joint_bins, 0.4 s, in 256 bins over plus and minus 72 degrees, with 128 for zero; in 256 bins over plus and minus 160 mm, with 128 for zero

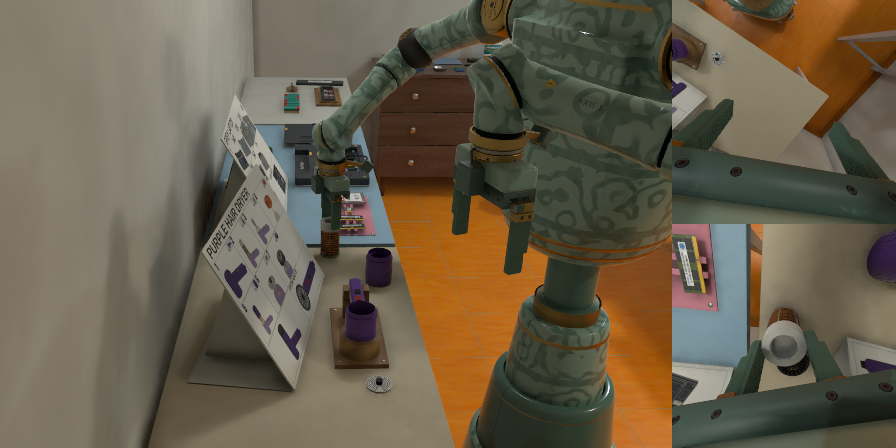R joints 14 70 -50 89 84 -65 35, 303 -484 93, 0 0 -100, 0 100 0, 46. L joints 77 54 -73 117 126 -121 103, 393 242 382, 0 0 -100, 0 100 0, 110. Torso joints 515. Base. Camera 895 914 780, -36 -83 -42, -92 39 2

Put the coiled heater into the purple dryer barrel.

135 136 130 151 133 111 150 86 128 128 128 128 128 128 128 255 128 128 128 128
